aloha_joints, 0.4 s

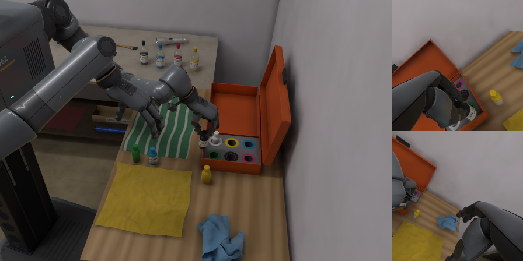R joints 76 58 -51 115 -117 92 -112, 503 -46 358, 0 0 -100, 100 0 0, 96, tips 17 -13 122, 29 106 124, 6 107 125, -18 107 121. L joints 24 18 -22 100 3 -86 41, 625 183 164, -1 1 -100, -98 -21 1, 10, tips 17 -33 124, 25 -60 125, 6 -59 124, -14 -43 56. Torso joints 723. Base. Camera 861 -730 1027, -21 71 -67, 95 31 4
[0.423, 0.318, -0.382, 1.742, 0.044, -1.509, 0.716, 0.11, 0.017, -0.033, 0.124, 0.025, -0.060, 0.125, 0.006, -0.059, 0.124, -0.014, -0.043, 0.056, 1.326, 1.004, -0.889, 2.001, -2.046, 1.614, -1.956, 1.00, 0.017, -0.013, 0.122, 0.029, 0.106, 0.124, 0.006, 0.107, 0.125, -0.018, 0.107, 0.121, 0.723, 0.000, 0.000, 0.000]

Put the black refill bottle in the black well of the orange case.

[0.604, 0.335, -0.332, 1.440, 0.133, -1.373, 0.650, 0.00, 0.019, -0.046, 0.120, 0.024, -0.050, 0.122, 0.006, -0.054, 0.122, -0.013, -0.042, 0.056, 1.326, 1.004, -0.889, 2.001, -2.045, 1.614, -1.956, 1.00, 0.017, -0.013, 0.122, 0.029, 0.106, 0.124, 0.006, 0.107, 0.125, -0.018, 0.107, 0.121, 0.723, 0.000, 0.000, 0.000]
